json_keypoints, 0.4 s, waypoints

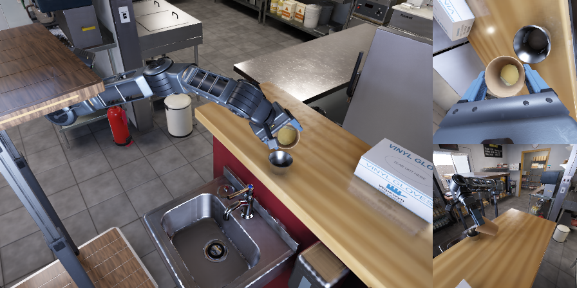R 738 -658 1350, 65 -16 -74, -67 34 -66, 76. Camera 151 -1045 1915, 48 57 -67, 77 -64 0
{"arm": {"points": [660.1, -638.8, 1438.9, 770.3, -674.9, 1381.8, 706.1, -641.7, 1318.1]}}

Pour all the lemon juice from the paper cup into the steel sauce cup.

{"arm": {"points": [652.8, -645.4, 1431.7, 765.3, -679.2, 1378.2, 706.4, -640.3, 1314.4]}}
